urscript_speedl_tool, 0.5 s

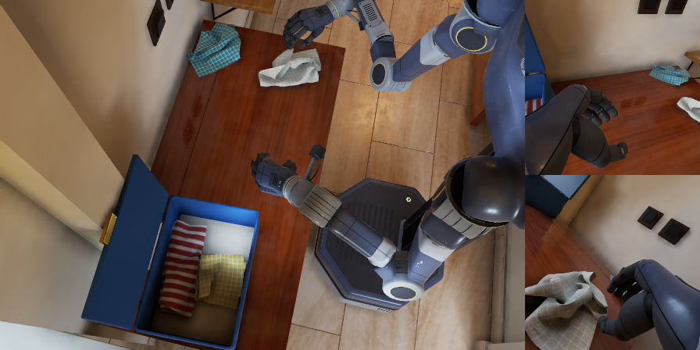R 129 1178 909, -51 82 -27, -72 -58 -38, 38, tips 15 20 125, 21 73 125, 4 73 125, -12 74 121, -27 76 109. L 57 1048 459, 15 77 62, 97 0 -23, 42, tips 15 -18 124, 21 -75 125, 4 -76 125, -13 -76 122, -28 -77 109. Base. Camera 1233, 2 93 37, 100 -2 0

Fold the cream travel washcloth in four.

speedl(in_tool([0.008, 0.016, 0.024, 0.00, -0.28, 0.41]), a=5) # right
rq_move(153) # right
set_thumb([0.000, 0.000, 0.000]) # right
set_index([0.000, 0.000, 0.000]) # right
set_middle([0.000, 0.000, 0.000]) # right
set_ring([0.000, 0.000, 0.000]) # right
set_little([0.000, 0.000, 0.000]) # right
speedl(in_tool([-0.001, 0.000, 0.000, 0.00, 0.00, 0.00]), a=5) # left
rq_move(144) # left
set_thumb([0.000, 0.000, 0.000]) # left
set_index([0.000, 0.000, 0.000]) # left
set_middle([0.000, 0.000, 0.000]) # left
set_ring([0.000, 0.000, 0.000]) # left
set_little([0.000, 0.000, 0.000]) # left
set_base([0.000, 0.000, 0.000])
